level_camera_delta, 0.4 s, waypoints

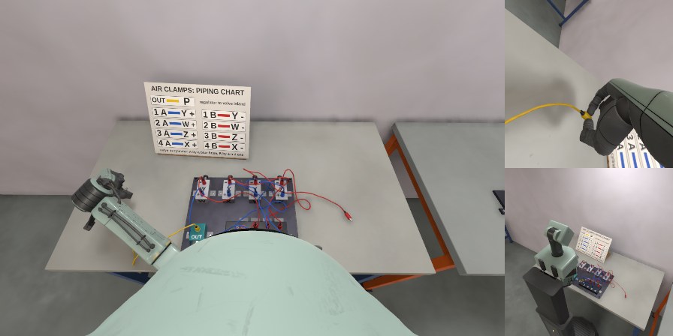R -467 739 399, 23 91 34, -82 0 57, 0, tips 23 42 128, 26 69 131, 8 54 76, -13 52 67. Base. Head 0 56. Camera 811, 0 83 56, 100 0 0

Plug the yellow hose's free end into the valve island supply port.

R546538517500501500501t501503499i500494496m500499500r500500500 B501500500 E499500
